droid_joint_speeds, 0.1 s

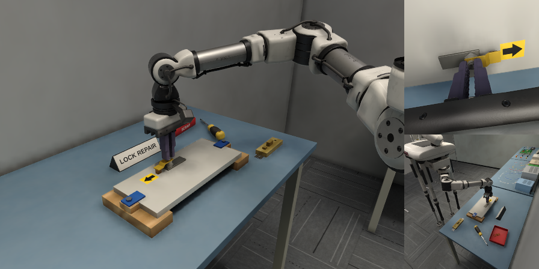R joints 35 104 -96 103 -77 81 53, 724 140 86, 0 0 -100, -23 97 0, 9. Torso joints 593. Base. Camera 163 506 459, 68 -59 -43, -65 -76 1

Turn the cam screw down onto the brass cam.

[-0.02, 0.15, -0.13, 0.01, 0.13, -0.15, 2.03, 0.93, 0.000, 0.000, 0.000, 0.00]
